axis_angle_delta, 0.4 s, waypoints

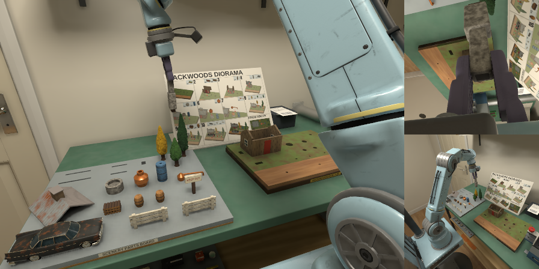R 579 151 290, 1 -14 -99, 100 1 1, 17. Base. Camera -37 245 370, 88 -26 -39, -29 -96 -3

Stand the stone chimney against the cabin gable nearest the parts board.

position: -3.1 -15.9 -3.3; rotation: 0.06 0.14 0.99 0.5; gripper: 1.3
base: 0.0 0.0 0.0
